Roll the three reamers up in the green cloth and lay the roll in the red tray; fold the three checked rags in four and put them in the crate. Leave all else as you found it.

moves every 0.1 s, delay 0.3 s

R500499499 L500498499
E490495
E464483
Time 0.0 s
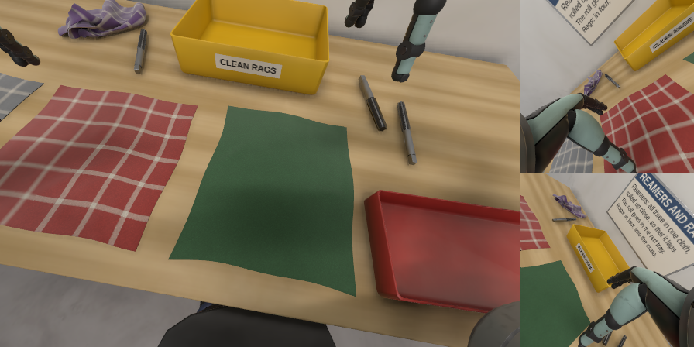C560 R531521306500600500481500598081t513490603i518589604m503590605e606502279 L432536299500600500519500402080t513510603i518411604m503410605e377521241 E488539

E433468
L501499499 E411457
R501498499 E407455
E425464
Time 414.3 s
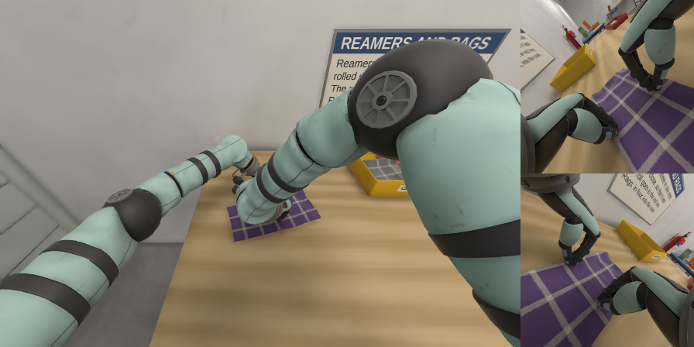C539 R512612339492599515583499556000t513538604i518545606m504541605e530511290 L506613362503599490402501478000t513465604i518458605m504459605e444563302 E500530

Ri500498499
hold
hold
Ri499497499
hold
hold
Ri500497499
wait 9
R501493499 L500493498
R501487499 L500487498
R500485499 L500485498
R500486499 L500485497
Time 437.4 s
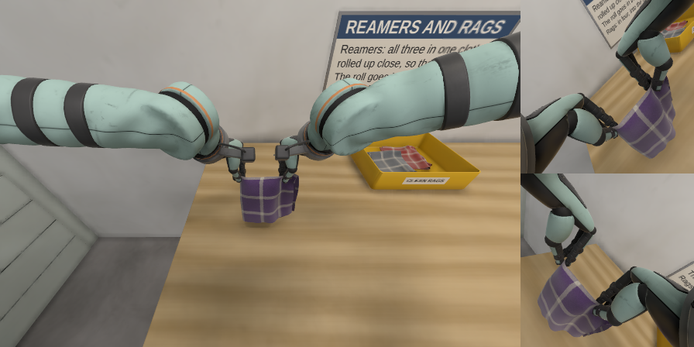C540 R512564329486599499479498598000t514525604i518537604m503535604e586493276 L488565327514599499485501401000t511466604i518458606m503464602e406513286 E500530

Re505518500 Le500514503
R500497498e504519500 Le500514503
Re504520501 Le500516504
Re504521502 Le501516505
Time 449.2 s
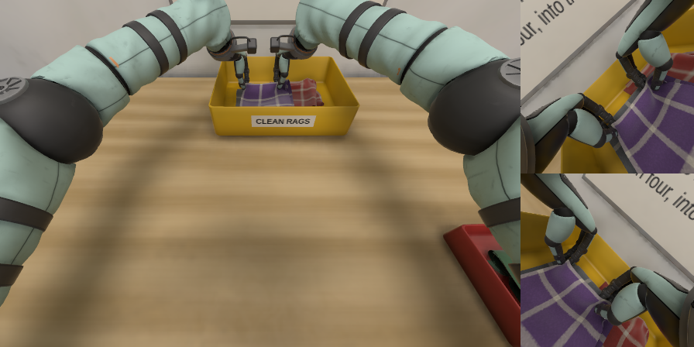C551 R512562382486599501479496598003t513528603i518543605m503545604e557524293 L488563381514599502485504401000t512467603i519454606m503456604e441529293 E500530

R501497499502500500500 L500498499502500500500
R500497499 L500498498
R500498498501500500500 L499498498501500500500
hold
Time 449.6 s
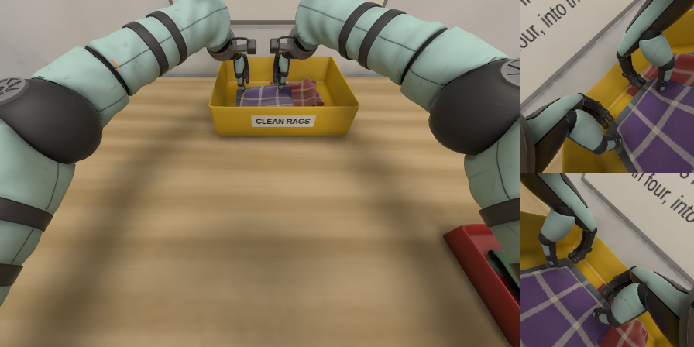C551 R512562383486599504479493597023t513522604i517557605m503557605e558524293 L488562383514599505485507401022t513478604i518443605m503444605e441529293 E500530

Lt500499500
hold
R500498498501500500500 L500498498
R500496502503500500500 L500496502503500500500
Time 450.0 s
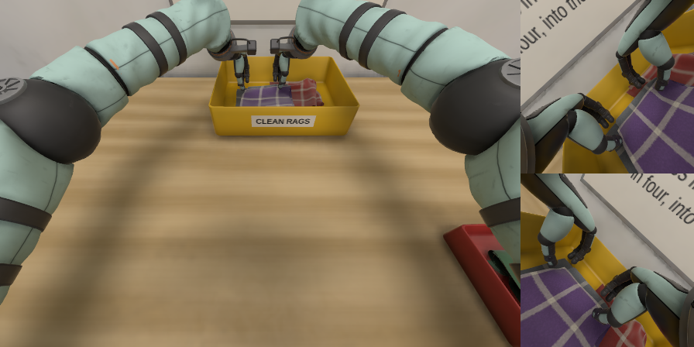C551 R512562384486599506479492597022t513522604i517557605m503557605e558524293 L488562383514599506485508402022t513478604i518444605m503443605e440529293 E500530

R501494505505500500500 L500493505506500500500
R501490503506500500500 L500490502506500500500
R501486499505500500500 L499486499505500500500
R501483496503500501500 L499483496
R501481494 L500481494
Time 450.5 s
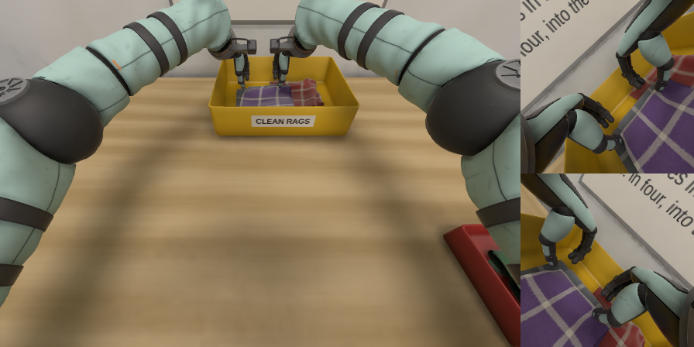C551 R512561386486599510479488597023t513522604i517557605m503557605e557525293 L488561385514599510485512402022t513478604i518444605m503443605e441529293 E500530

R502480493 L499481494
R501481493 L499482493
R501483492e497492498 L499482492e502491498
R501483491 L499482491e501490499
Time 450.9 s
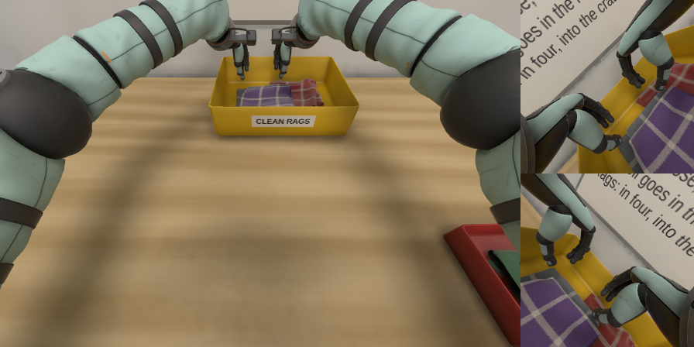C551 R512554386486598514479483596023t513522604i517557605m503557605e559521292 L488554385514598515485517403022t513478604i518444605m503443605e439526293 E500530

R502482489499500499500 L499482490
R501483489 L499483490499500500500
R501483489 L499484490
R501484488 L500484489
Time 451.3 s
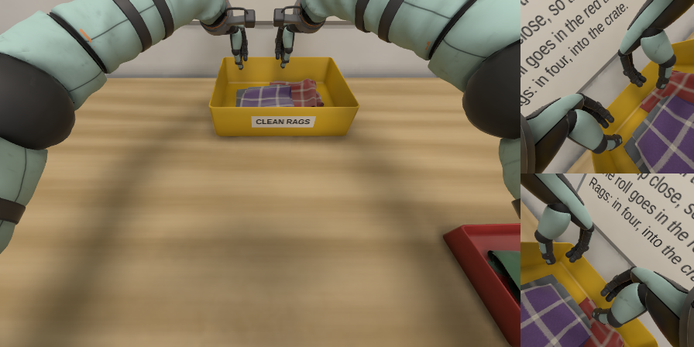C551 R513547384486598515479483596023t513522604i517557605m503557605e561516290 L487547383514598515485517403022t513478604i518444605m503443605e438522292 E500530

R501487489 L500486490
R501490491 L499491492499500500500
R500495494499500500500 L499495495
hold
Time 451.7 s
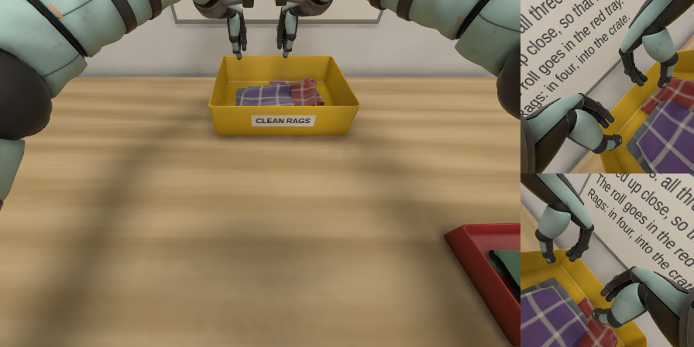C551 R513540380487598513479484596023t513522604i517557605m503557605e564512289 L487540379514598514485516402022t513478604i518444605m503443605e435518290 E500530

hold
hold
hold
R500498498 L500498498
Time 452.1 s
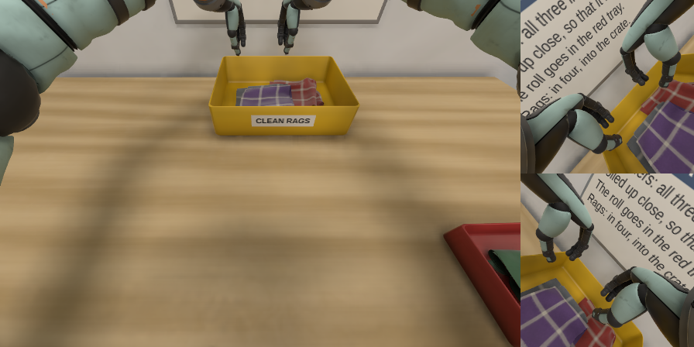C551 R513537378487598513479485597023t513522604i517557605m503557605e565510288 L487538377514598513485515402022t513478604i518444605m503443605e435517290 E500530

R500498499 L501498498
hold
hold
hold
R503496490t500494500i500506500m500506500 L497495490t500506500i500494500m500494500
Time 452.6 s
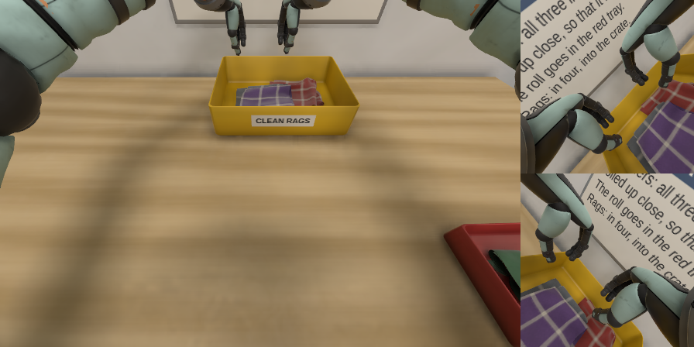C551 R513537378486598513479485597023t513522604i517557605m503557605e564510288 L487538377514598513485515402022t513478604i518444605m503443605e435517290 E500530

R507493481499501501500t500489500i500512500m500512500 L493493481499500500500t500512500i500488500m500489500
R510490473t500484500i500516500m500515500 L491490473t500516500i500484500m500485500
R511490468498501500500t500482500i500517500m500516500e525486487 L490488468498500500500t500518500i500483500m500483500
R512491467t500481500i500517500m500518500e523485486 L488489467t501516501i500483500m500482500
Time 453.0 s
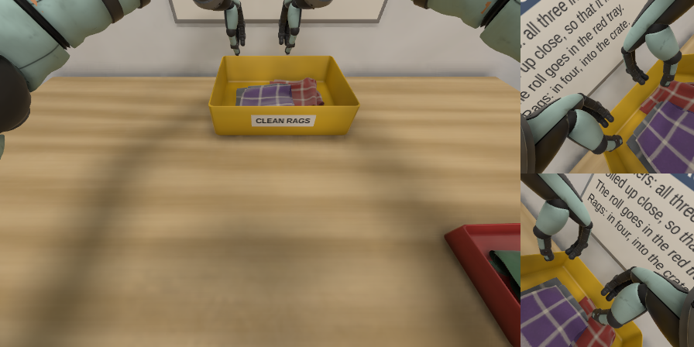C551 R514537376486598513479485597028t513519604i517560605m503560605e566509287 L486537375514598513485515402027t513481604i518441605m503440605e433516289 E500530

R512491467497501500500t500485500i500515499m500517500 L487490468498500500500t500516499i500485499m500483500
R513492467497501500500t500489499 L487491468497500500500t500511498
R513493468497501500500i500505499 L488493468497500500500i500495499
R513493468 L487493468498500501500e479492486
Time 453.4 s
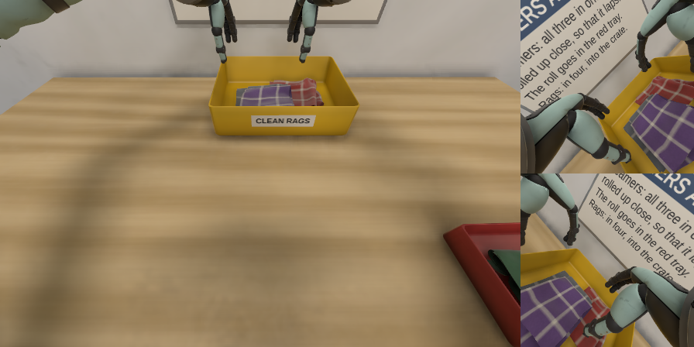C551 R519533363486598511481486597072t513497605i517582606m503581606e579503281 L482533362514598512485514402070t513502605i518418606m503419606e420512286 E500530

R513493467498500499500 L486494467498501501500t500502500e480491485
R514494467498500498500 L486494467498501501500e481493485
R513495468 L486495468498500501500e482496486
R513494468498500499500 L486495468498500502500
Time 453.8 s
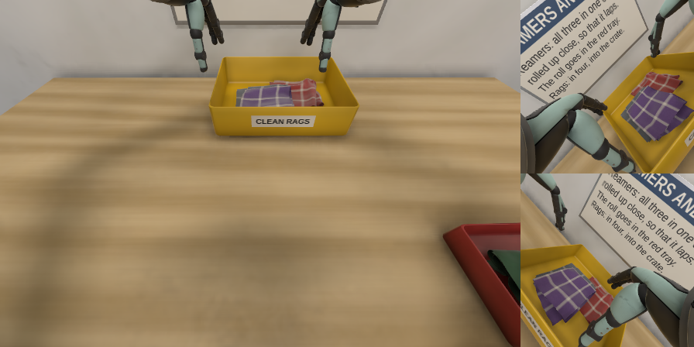C551 R525531349486599509482489598081t513489603i517589604m503589606e590498273 L476531348513599509485511402080t513510603i518411604m503411605e409509279 E500530

R514495468498500498500 L485495468
R515496468498500498500 L485495468498501501500
R515495468 L485495468498501501500
R514495468498500499500 L484496468498500502500
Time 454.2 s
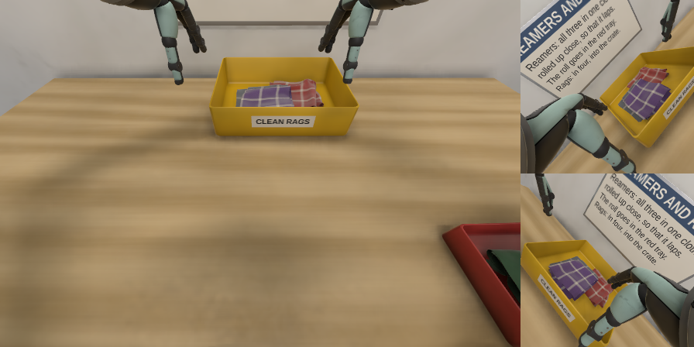C551 R530530337488599508482490598081t513489603i517589604m503589606e600496265 L470529336512599508485510402080t512511603i518412605m503411605e399506271 E500530

R515496468498500498500 L484497468498500502500
R515497468 L484497469
R514497469498500499500e516511487 L483497470498500501500
R512497474e513512491 L487497475
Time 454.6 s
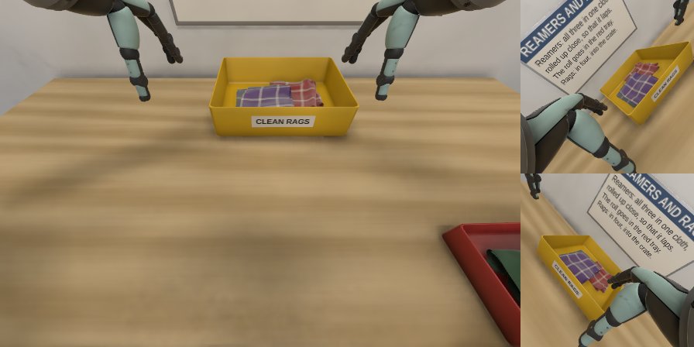C551 R537528323490599506482492598081t513489603i517589604m503589606e608497256 L464528322510599507484508402080t512511603i518412605m503411605e391505263 E500530

R509498482498500499500e508508494 L491498482498500501500
R505499491 L495499490
R501499497
hold
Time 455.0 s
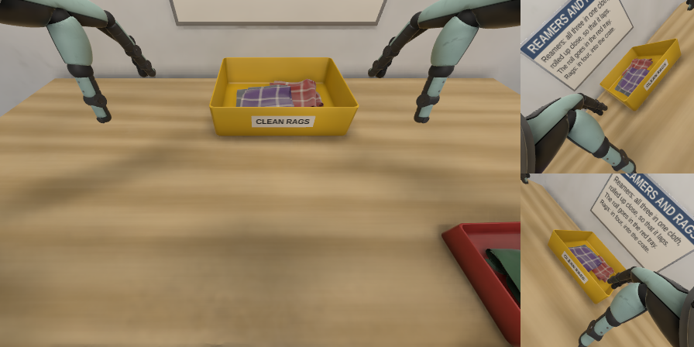C551 R544528310491599505482494598081t513489603i517589604m503589606e615501249 L457528309509599505484507402080t512511603i518412605m503411605e384505254 E500530

hold
hold
L500498499
L500498500
R500498500
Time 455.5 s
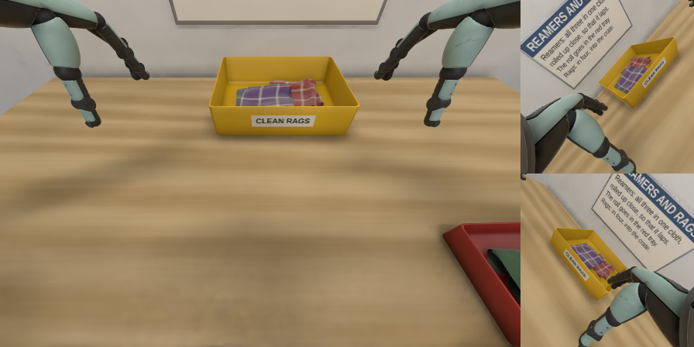C551 R544528308492600504482495598081t513489603i517589604m503589606e616502248 L456527308508600504484505401080t512511603i518412605m503411605e383505252 E500530

hold
hold
hold
E491499
E468495
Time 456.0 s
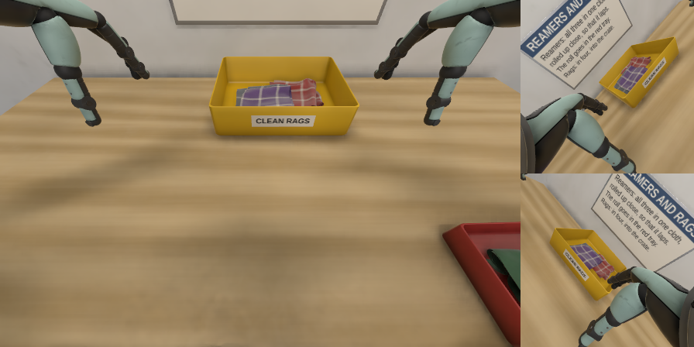C551 R544528308492600504482495598081t513489603i517589604m503589606e616502248 L456527308508600504484505401080t512511603i518412605m503411605e383505252 E500530

E436489
E408484
E394482
E400483
E425487
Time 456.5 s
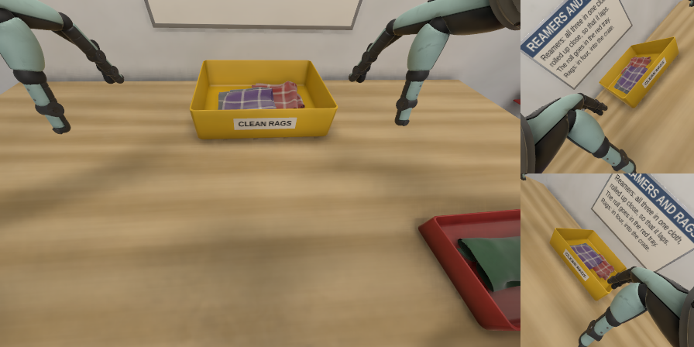C549 R535528312491600503471495596081t513489603i517589604m503589606e613502260 L447528302508600505495505400080t512511603i518412605m503411605e381506239 E493529

hold
hold
hold
hold
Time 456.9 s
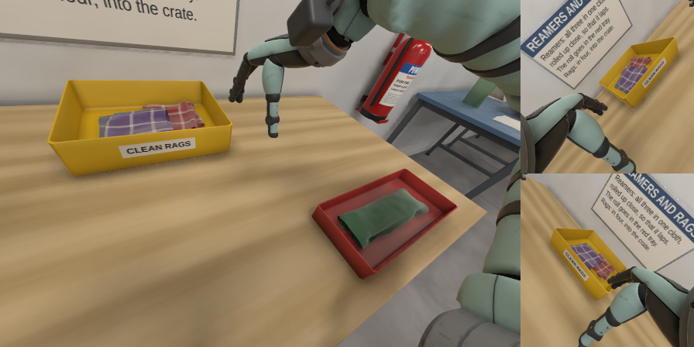C542 R502530318491600499439495579081t513489603i517589604m503589606e594504298 L424530277505600507531505405080t512511603i518412605m503411605e385508194 E471525

hold
L500498499
hold
hold
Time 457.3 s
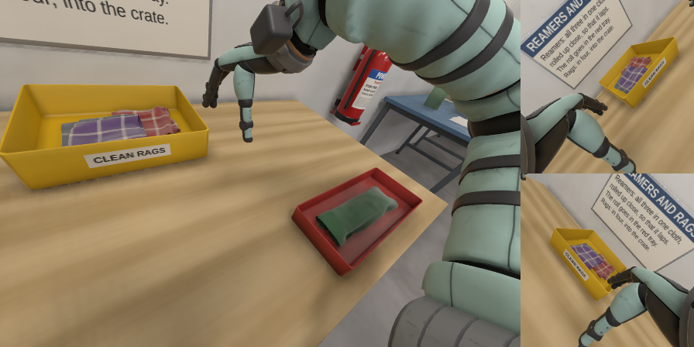C540 R493531318491600499432495573081t513489603i517589604m503589606e586505307 L419531269505600508540505408080t512511603i518412605m503411605e389509183 E465524

hold
hold
hold
hold
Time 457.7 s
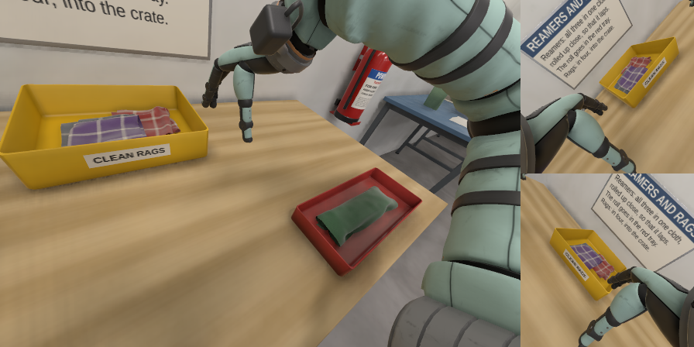C540 R493531318491600499431495573081t513489603i517589604m503589606e586505307 L419531269505600508540505409080t512511603i518412605m503411605e389509183 E465524

hold
hold
hold
hold
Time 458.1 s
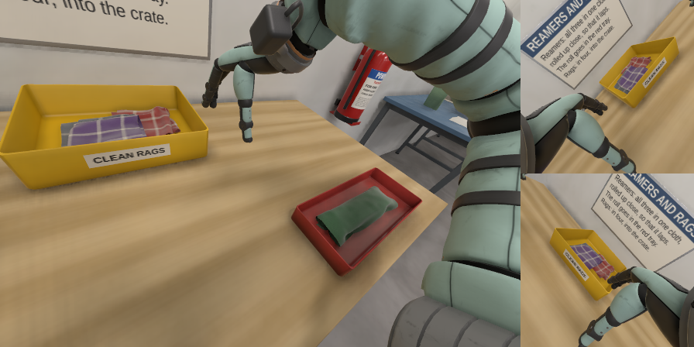C540 R493531318491600499431495573081t513489603i517589604m503589606e586505307 L419531269505600508540505409080t512511603i518412605m503411605e389509183 E465524

done
